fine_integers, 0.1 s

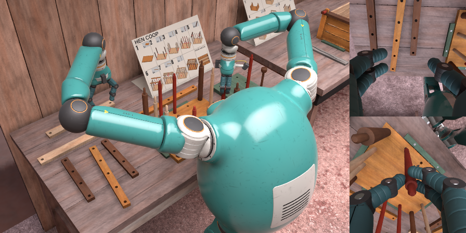R 308 -137 245, -3 4 -100, -79 62 4, 4, tips 0 -11 145, 12 8 145, -12 13 147. L 415 343 324, 0 1 -100, 9 -100 -1, 56, tips 0 37 146, 12 -36 147, -12 -36 147. Base. Camera -633 702 1179, 64 -41 -65, -54 -84 -1
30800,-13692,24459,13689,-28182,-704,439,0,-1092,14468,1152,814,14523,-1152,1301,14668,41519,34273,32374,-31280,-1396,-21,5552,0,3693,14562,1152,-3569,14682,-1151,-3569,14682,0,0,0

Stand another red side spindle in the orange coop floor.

31169,-13849,23859,13693,-28184,-705,0,0,-398,14268,1152,728,14523,-1151,316,14275,41533,34272,32366,-31280,-1396,-19,5538,0,3658,14587,1151,-3569,14695,-1151,-3570,14695,-15,17,0
